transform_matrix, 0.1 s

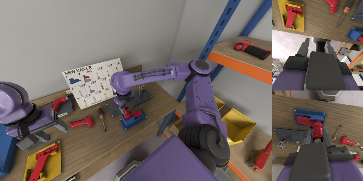R 385 -161 171, 0 0 -100, -24 97 0, 40. L 399 142 252, 2 1 -100, -6 -100 -1, 56. Base. Head -34 46. Camera 117 -46 621, 57 -39 -72, -57 -82 0
right matrix: -0.970 -0.242 -0.004 0.385 -0.242 0.970 -0.004 -0.161 0.005 -0.003 -1.000 0.171; gripper: 0.040
left matrix: 0.998 -0.055 0.018 0.399 -0.055 -0.998 0.010 0.142 0.017 -0.011 -1.000 0.252; gripper: 0.056
base: 0.000 0.000 0.000
head: -0.601 0.803

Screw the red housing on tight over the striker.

right matrix: -0.970 -0.242 -0.004 0.384 -0.242 0.970 -0.004 -0.160 0.005 -0.003 -1.000 0.171; gripper: 0.000
head: -0.599 0.802
